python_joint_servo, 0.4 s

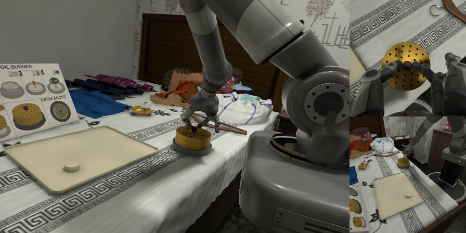R joints 0 47 -63 128 95 38 -5, 376 -452 111, 26 -43 -87, -82 -57 4, 25, tips 0 -26 175, 30 100 174, 0 22 178, -30 95 176. Torso joints 504. Base. Camera 181 500 413, 28 -92 -28, -94 -32 12
arm.servo_j([0.001, 0.818, -1.097, 2.233, 1.665, 0.663, -0.089])
arm.gripper.move(0.025)
arm.move_thumb(0.000, -0.026, 0.175)
arm.move_index(0.030, 0.100, 0.174)
arm.move_middle(0.000, 0.022, 0.178)
arm.move_ring(-0.030, 0.095, 0.176)
torso.move(0.504)
base.move(0.000, 0.000, 0.000)

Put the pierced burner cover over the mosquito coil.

arm.servo_j([-0.110, 0.664, -1.226, 2.260, 1.403, 0.610, 0.113])
arm.gripper.move(0.078)
arm.move_thumb(0.000, -0.052, 0.175)
arm.move_index(0.030, 0.120, 0.161)
arm.move_middle(0.000, 0.050, 0.178)
arm.move_ring(-0.030, 0.119, 0.162)
